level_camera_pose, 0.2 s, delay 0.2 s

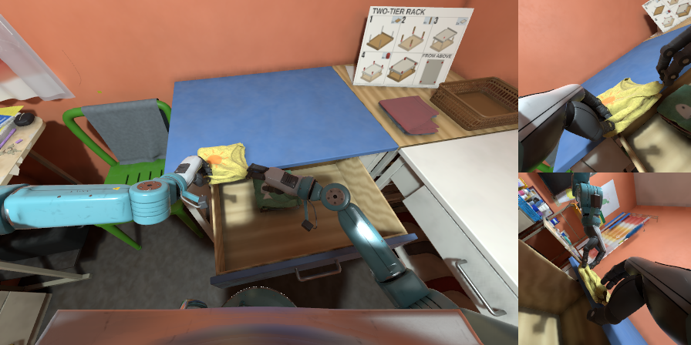R -3 483 304, -57 72 40, -69 -68 24, 54, tips 15 13 125, 21 81 126, 4 81 125. L -159 480 318, 21 94 29, 5 28 -96, 0, tips 17 -41 123, 22 -56 125, 4 -53 124. Base. Head 0 55. Camera 1289, 0 82 57, 100 0 0
R499621326443572540431432524054t500500500i500500500m500500500 L460620330521594529505528404000t500500500i500500500m500500500 B500500500 E500500

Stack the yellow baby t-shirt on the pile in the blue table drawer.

R496622329434561543440422518062t500495500i500504500m500504500 Lt502470484i498521490m500508496
